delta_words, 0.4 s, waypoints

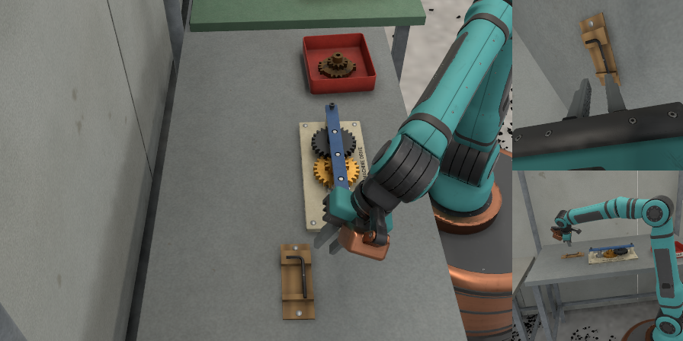R 97 850 605, -48 87 0, 87 48 -9, 22. Camera 971, -3 73 68, 100 4 0

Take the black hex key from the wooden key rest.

R left 12 down 60 near 3 tipaway 3 ccw 5 tipleft 1
